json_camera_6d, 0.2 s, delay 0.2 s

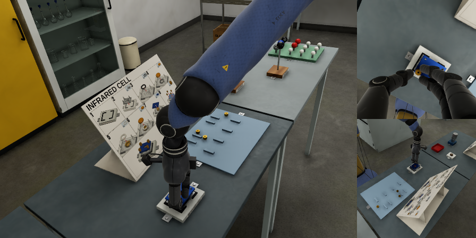R 1 216 786, 5 80 59, 14 -59 79, 13, tips 0 -18 176, 15 17 178, -15 17 178. Camera 684, -10 -82 -57
{"arm": {"position": [0.001, 0.216, 0.786], "rotation": [-0.989, -0.046, 0.142, 0.142, -0.594, 0.792], "gripper": 0.013, "thumb": [0.000, -0.018, 0.176], "index": [0.015, 0.017, 0.178], "middle": [-0.015, 0.017, 0.178]}}

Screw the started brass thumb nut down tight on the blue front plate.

{"arm": {"position": [0.004, 0.221, 0.789], "rotation": [-0.892, 0.299, -0.339, -0.450, -0.513, 0.731], "gripper": 0.013, "thumb": [0.000, -0.018, 0.177], "index": [0.015, 0.017, 0.178], "middle": [-0.015, 0.016, 0.178]}}
